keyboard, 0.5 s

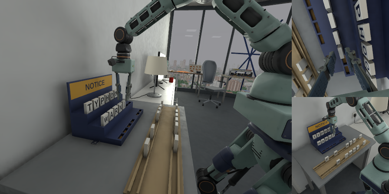R -104 186 636, 0 100 -1, -97 1 23, 30. Base. Camera 312, 2 28 96, 100 -6 0

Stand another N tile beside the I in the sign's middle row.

> d59 r16 s60
